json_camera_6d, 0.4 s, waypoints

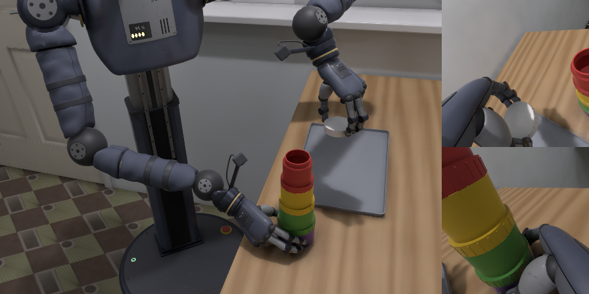R 166 190 1029, 87 28 39, 18 56 -81, 74, tips 15 1 125, 24 90 126, 6 91 125, -10 43 56, -22 42 51. L 256 -52 985, 8 81 58, -62 -41 67, 54, tips 15 -12 124, 24 -81 125, 6 -80 125, -10 -42 56, -22 -42 51. Base. Camera 792, -8 -81 -59
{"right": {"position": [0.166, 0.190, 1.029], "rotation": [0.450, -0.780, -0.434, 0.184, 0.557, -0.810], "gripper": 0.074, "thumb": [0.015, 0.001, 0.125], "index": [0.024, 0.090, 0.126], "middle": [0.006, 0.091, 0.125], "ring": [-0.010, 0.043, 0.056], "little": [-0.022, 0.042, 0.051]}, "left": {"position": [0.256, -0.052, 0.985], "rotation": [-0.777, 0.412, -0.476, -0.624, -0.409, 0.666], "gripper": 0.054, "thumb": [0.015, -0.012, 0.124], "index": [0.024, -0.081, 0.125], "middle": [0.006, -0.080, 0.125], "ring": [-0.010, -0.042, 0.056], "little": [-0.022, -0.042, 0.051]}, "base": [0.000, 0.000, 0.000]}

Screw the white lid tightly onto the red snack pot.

{"right": {"position": [0.166, 0.191, 1.029], "rotation": [0.450, -0.779, -0.437, 0.185, 0.560, -0.808], "gripper": 0.060, "thumb": [0.017, 0.031, 0.123], "index": [0.022, 0.075, 0.126], "middle": [0.006, 0.076, 0.124], "ring": [-0.010, 0.043, 0.056], "little": [-0.021, 0.041, 0.052]}, "left": {"position": [0.178, -0.033, 0.907], "rotation": [-0.220, 0.585, -0.781, -0.972, -0.067, 0.223], "gripper": 0.039, "thumb": [0.016, -0.028, 0.123], "index": [0.023, -0.074, 0.125], "middle": [0.006, -0.070, 0.123], "ring": [-0.010, -0.042, 0.056], "little": [-0.022, -0.042, 0.051]}, "base": [0.000, 0.000, 0.000]}
